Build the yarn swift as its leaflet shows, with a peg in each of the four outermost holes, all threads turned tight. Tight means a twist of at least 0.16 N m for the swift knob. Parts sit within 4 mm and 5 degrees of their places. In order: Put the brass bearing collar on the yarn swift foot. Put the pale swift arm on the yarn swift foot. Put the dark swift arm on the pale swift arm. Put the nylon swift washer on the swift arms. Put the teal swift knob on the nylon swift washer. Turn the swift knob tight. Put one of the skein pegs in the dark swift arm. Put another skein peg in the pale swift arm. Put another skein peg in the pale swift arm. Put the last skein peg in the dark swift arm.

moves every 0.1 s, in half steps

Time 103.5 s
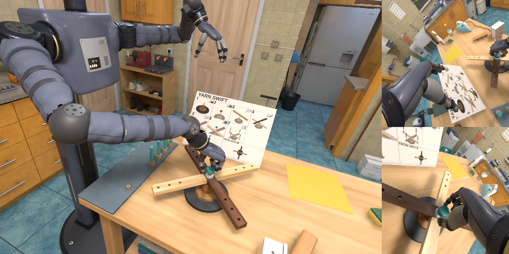C529 R528627398500600499595501531022t515521624i515573626m507544570r490541561l479540556e437561352 L521541477500600500408500539096t515512623i521394624m504394625r487393622l472396602e489529559

R503498499502434501500r500500502l500499503
R502498501500434500500m500500502r500500502l500500502
R502500501500432500500t500505500i500497500m500500502r500499504l500500502
R500500500500426500500i500496500m500500501
R500500500500420500500t500505500i500496500r500500502
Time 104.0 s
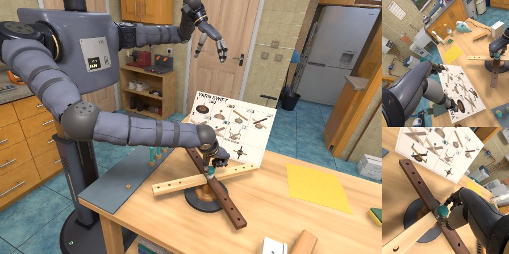C529 R529627398499600499558501582018t515524624i515571625m506544574r490540566l478539560e442562359 L521541477500600500408500539096t515512623i521394624m504394625r487393622l472396602e489529559

R499500502503430499500t500503500i500496500
R499498502503456499500t500502499
R500498500498480499500t500510497i501492498m500500498r500500498l501500498
Rt500517495i502487496m500500497r500500497
Rt500517495i502486496m500500497l501500497
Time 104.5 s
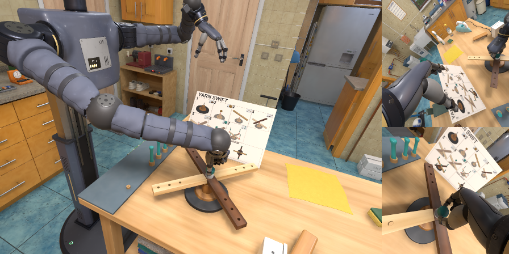C529 R528627398500600500525500597015t516526624i515568625m506544572r490540564l479539558e450561370 L521541477500600500408500539096t515512623i521394624m504394625r487393622l472396602e489529558

R500500500500500500500t500517495i502485496m500500497r500500497
Rt500516496m500500497r500500497l501500497
R500498500m500500497
Rm500500497r500500497l500500498
Rm500500497l500500498
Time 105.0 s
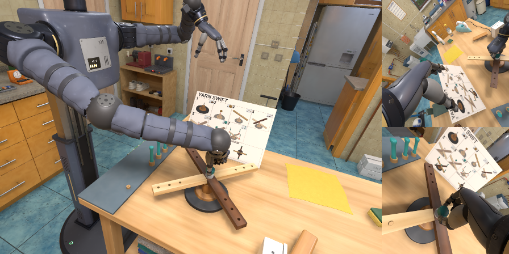C529 R529627398500600500525500597014t516527624i516568625m506544568r490540561l479539555e450561370 L521541477500600500408500539096t515512623i521394624m504394625r487393622l472396602e489529559

hold
Rm500500497r500501497l500501498
hold
hold
R499498502500504500500m500501498r500501499l500501499
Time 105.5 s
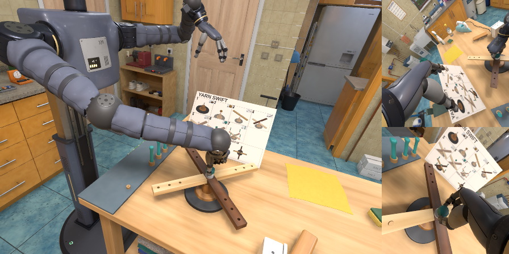C529 R529627398500600500526500597014t516527624i516568625m506544564r490541557l478540552e450561370 L521541477500600500408500539096t515512623i521394624m504394625r487393622l472396602e489529559

R500498500500512500500
R502498501500540500500e467506450
R501498498500570500500r499501499l500501499
R501498498501580498500e453494429
R500498500501574498500
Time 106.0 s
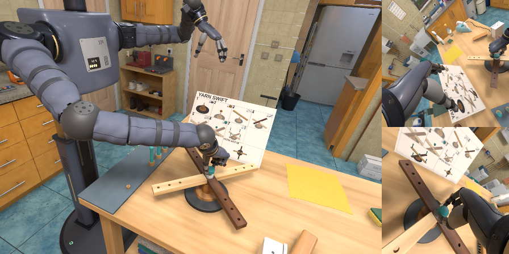C529 R528627398500600499569501572015t516527624i516568625m506545562r490542556l478542551e441562357 L521541477500600500408500539096t515512623i521394624m504394625r487393622l472396602e489529559

R500498500500570500500e477488466
R500498500502570501500e479508481
R500498500502570501500
R500498500500568500500
R500500500500576500500
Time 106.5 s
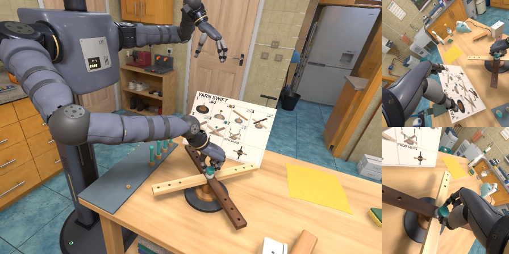C529 R528627398499600500599501516015t515527624i516568625m506545562r490542556l478542551e437562353 L522541477500600500408500539096t515512623i521394624m504394625r487393622l472396602e489529559

R500498500500586500500
R501498498498594499500
R501498498498600499500
R501498498498602499500t503517495r500501500
R501498498498604499500e545510585
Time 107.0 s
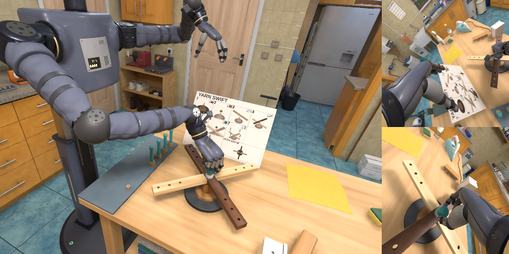C529 R529627398500600500574500432015t515527624i516568625m506545562r490542556l478542551e443570366 L521541477500600500408500539096t515512623i521394624m504394625r487393622l472396602e489529559

R499498497500586500500t501509498i500492498
R498500499500552500500t499501500i500499500r500499500
R498500499497502501500t499499500i500502500
R499500497497446501500t500498500i501503500
R499500497500408500500t500497500i500503500e463490417
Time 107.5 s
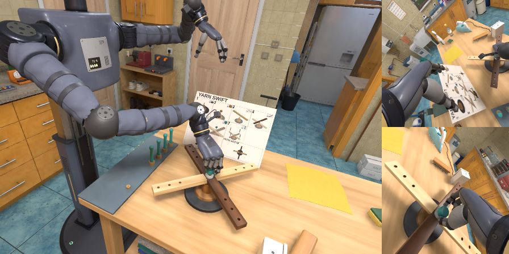C529 R529627398500600499570499429019t515524624i516571625m506545562r490542556l478542551e446571372 L522541477500600500408500539096t515512623i521394624m504394625r487393622l472396602e489529558

R497500497502396501500i500502500
R498500499502396501500i499500500
R499500502502396501500t500498500m500499503r500499502l500499501e469472438
R499498504501402498500t500498500i500501500m500499507r500499504l501497503e482460450
R499498502503416499500i500501500m500498507l500499504
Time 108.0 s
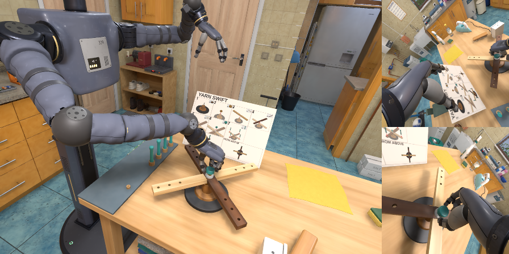C529 R528627398500600499599501513022t515521624i515572625m506544567r490541559l478540553e438564354 L522541477500600500408500539096t515512623i521394624m504394625r487393622l472396602e489529558

R500498500502428501500m500499507r500499506l501499506
R501500498503432499500m500500505l501499505
R501498498503434499500i500501500m500501504r500500504
R502498501501436498500r500500502l500500502
R502500501500434500500t500505500i499497500r500500502
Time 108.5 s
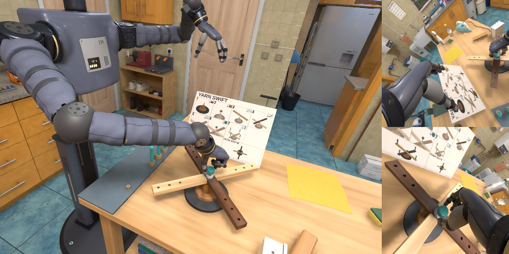C529 R529627398500600499573501569023t515521624i515573625m506544574r490540564l479539559e439561354 L521541477500600500408500539096t515512623i521394624m504394625r487393622l472396602e489529559

R500500500500426500500r500500502l500500501
R500500500500418500500t500505500i500496500
R499500502500432500500t500503500i500496500
R499500504501460498500i501497500
R500500500500500500500t500509498i501492498m500500498r500501498l500500498
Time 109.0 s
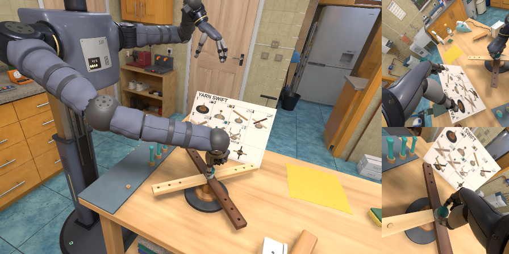C529 R529627398500600500528500596017t515524625i515569625m506544574r490540566l479539559e449562369 L522542477500600500408500539096t515512623i521394624m504394625r487393622l472396602e489529558

R501500498498542499500t501516496i502487497m500500497r500500497l501500497e470502449
R499500497498568499500t501518495i502485496m500500497
R499498497500572500500t502518495i502485496m500500497r500500497l501501497
R500500500503570499500m500500497r500500497
R500500500501568498500m500500497l500500498
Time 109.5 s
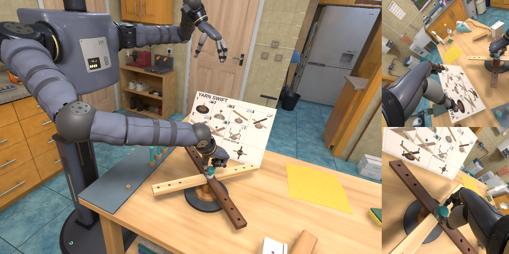C529 R529627398500600500578500563014t515527624i516568625m506544569r490540561l479540555e440561355 L521541477500600500408500539096t515512623i521394624m504394625r487393622l472396602e489529559

R497500501500568500500m500500497r500500497l500500498e479502479
R497500501502570501500e483520493
R500500500502570501500m500500497r500501497l500501498
R500500500500578500500
R500500500500588500500
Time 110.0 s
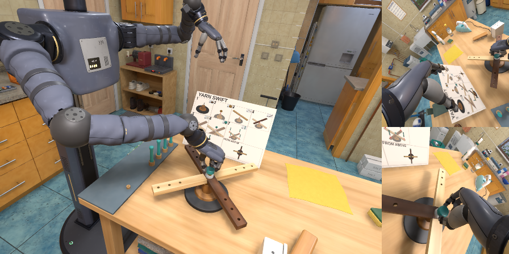C529 R529627398500600500600500500014t514527624i516568625m506544565r490541558l479541553e437564353 L521541477500600500408500539096t515512623i521394624m504394625r487393622l472396602e489529558

R500500500500596500500t503516496m500501498r500501498l500501498
R500500500499602502500
R500500500499606502500e544516579
R500500500497606501500t503517495r499501499
R500500500497586501500t502509498i501492498r500501500
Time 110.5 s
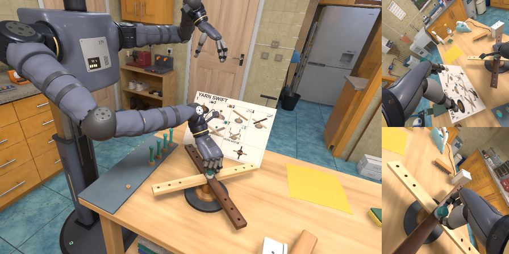C529 R529627398501600500560500420015t514526624i516568625m506545563r490542556l478541551e445571371 L521541477500600500408500539096t515512623i521394624m504394625r487393622l472396602e489529558

R500500500499550502500t500501500i500501500r500500501
R500500500499498502500t500499500i500502500r500499501
R498500499499442502500t501498500i500503500e478494445
R497500497499408502500t501496500i500503500
R497500497500396500500
